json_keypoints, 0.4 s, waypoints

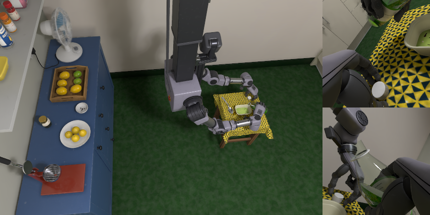R 650 -50 540, 36 63 -69, 47 51 72, 28, tips 15 21 123, 22 64 124, 5 64 124, -13 73 121, -35 78 110. L 669 81 465, 0 0 -100, -70 71 0, 42, tips 15 -18 124, 23 -75 126, 5 -75 125, -11 -41 61, -27 -38 55. Base. Camera -301 -901 2291, 9 49 -87, 98 -20 -1
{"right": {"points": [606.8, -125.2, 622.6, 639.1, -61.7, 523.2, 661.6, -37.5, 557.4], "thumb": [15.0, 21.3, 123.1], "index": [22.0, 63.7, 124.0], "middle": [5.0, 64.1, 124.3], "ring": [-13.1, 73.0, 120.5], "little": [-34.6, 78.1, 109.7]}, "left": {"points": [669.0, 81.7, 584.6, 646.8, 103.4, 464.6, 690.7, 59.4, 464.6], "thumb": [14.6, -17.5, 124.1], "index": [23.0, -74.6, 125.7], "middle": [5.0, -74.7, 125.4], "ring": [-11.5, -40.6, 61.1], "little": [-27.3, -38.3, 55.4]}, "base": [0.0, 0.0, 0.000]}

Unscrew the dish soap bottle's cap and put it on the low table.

{"right": {"points": [606.0, -124.8, 622.4, 644.1, -58.5, 528.5, 659.1, -41.6, 552.2], "thumb": [16.8, 43.0, 118.4], "index": [23.0, 55.7, 122.0], "middle": [5.0, 54.6, 119.9], "ring": [-15.1, 70.1, 120.1], "little": [-34.2, 77.6, 109.7]}, "left": {"points": [669.0, 81.7, 597.6, 645.1, 105.3, 477.6, 692.5, 57.6, 477.6], "thumb": [14.5, -15.0, 124.6], "index": [23.1, -78.6, 125.7], "middle": [5.0, -78.6, 125.4], "ring": [-11.5, -40.2, 65.4], "little": [-27.2, -38.0, 59.2]}, "base": [-0.1, 0.0, 0.001]}
